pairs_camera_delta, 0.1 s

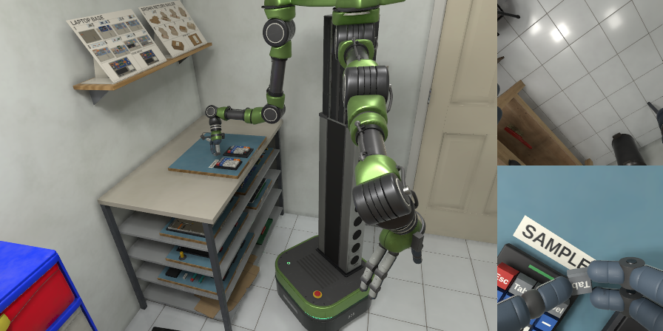R -186 -60 1849, -9 84 54, -32 -54 78, 11, tips 0 -14 129, 12 14 131, -12 14 131. L 308 228 699, 10 86 50, 87 -32 38, 126, tips 0 75 145, 12 -74 147, -12 -74 147. Base. Camera 906, -10 -86 -49

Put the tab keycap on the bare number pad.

R: position x=+15 y=-15 z=+13 rotation rx=+8.1 ry=-28.2 rz=-9.3 grip=-11 thumb thumb_x=+0 thumb_y=+2 thumb_z=-1 index index_x=+0 index_y=-3 index_z=-1 middle middle_x=+0 middle_y=-3 middle_z=-1 | L: position x=-1 y=+0 z=+0 rotation rx=+0.1 ry=+0.0 rz=+0.0 | base forward=+0 left=+0 turn_left=+0.0
